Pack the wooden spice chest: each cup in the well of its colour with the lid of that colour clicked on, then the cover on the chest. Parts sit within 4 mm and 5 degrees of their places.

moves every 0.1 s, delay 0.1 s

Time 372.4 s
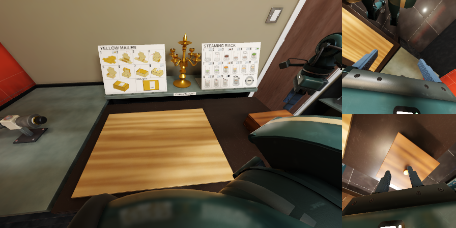C542 R620571345500600500558500581046e624530271 L421516250500600500413500450110e404478178 E470542

hold
hold
hold
hold
hold
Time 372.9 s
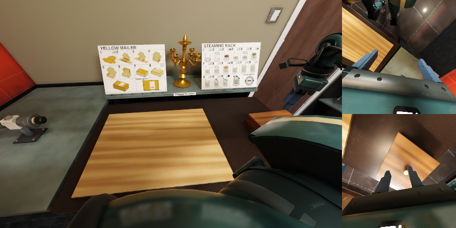C542 R620571345500600500558500581046e624530271 L420516250500600500413500450110e404478178 E470542

hold
hold
hold
hold
hold
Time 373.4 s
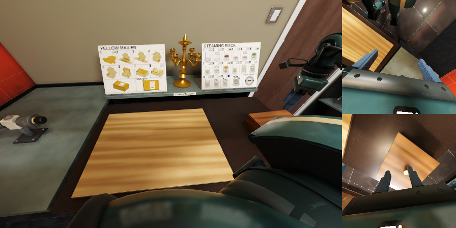C542 R620571345500600500558500581046e624530271 L420516250500600500413500450110e404478178 E470542

done
